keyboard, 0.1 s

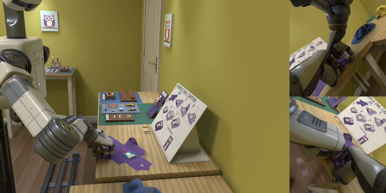R -166 595 1017, 5 100 4, 77 -6 63, 29, tips 16 16 107, 16 77 107, 6 44 74, -10 40 66, -21 39 60. L -181 583 1050, 54 81 -25, -74 59 33, 0, tips 21 -44 80, 17 -51 125, 6 -44 74, -10 -40 66, -22 -39 60. Base. Camera 593, 1 28 96, 100 -3 0

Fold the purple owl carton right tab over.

R> d1 w2
